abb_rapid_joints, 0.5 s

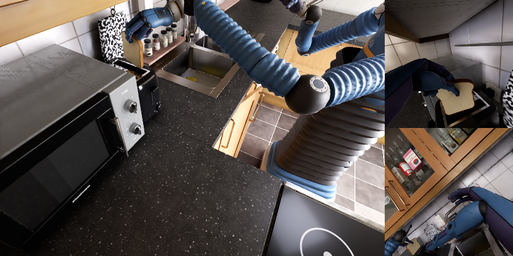R joints 35 30 -39 143 -18 -56 130, 567 -7 364, 52 84 14, 77 -54 33, 116, tips 15 -27 139, 23 111 142, 6 111 142, -11 111 137. L joints 80 50 -62 76 12 -83 106, 972 616 311, 64 24 -73, -10 -92 -38, 11, tips 15 -29 144, 23 -55 142, 6 -55 142, -9 -32 66. Torso joints 404. Camera 504 1209 645, 23 -64 -73, -91 -40 6
T_ROB_R: MoveAbsJ [35.1,30.3,-39.3,143.2,-17.9,-56.2,130.2], vmax, fine, tool0;
T_ROB_R: g_MoveTo 116.2;
T_ROB_R: Set_thumb [15.0,-27.0,138.7];
T_ROB_R: Set_index [23.0,110.7,142.2];
T_ROB_R: Set_middle [6.1,110.9,142.1];
T_ROB_R: Set_ring [-10.6,111.5,137.5];
T_ROB_L: MoveAbsJ [80.4,49.8,-62.4,76.1,12.3,-83.0,106.0], vmax, fine, tool0;
T_ROB_L: g_MoveTo 10.9;
T_ROB_L: Set_thumb [15.2,-29.1,144.4];
T_ROB_L: Set_index [23.3,-54.9,141.7];
T_ROB_L: Set_middle [6.2,-55.0,141.6];
T_ROB_L: Set_ring [-8.8,-32.2,66.2];
Set_torso [403.5];

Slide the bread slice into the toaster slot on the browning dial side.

T_ROB_R: MoveAbsJ [35.1,30.2,-39.4,143.2,-18.0,-56.2,130.1], vmax, fine, tool0;
T_ROB_L: MoveAbsJ [81.9,43.1,-63.8,67.2,5.5,-87.9,112.1], vmax, fine, tool0;
T_ROB_L: g_MoveTo 9.9;
T_ROB_L: Set_thumb [15.3,-29.3,144.4];
T_ROB_L: Set_index [23.2,-54.5,141.5];
T_ROB_L: Set_middle [6.2,-55.2,141.3];
T_ROB_L: Set_ring [-8.7,-32.2,66.2];
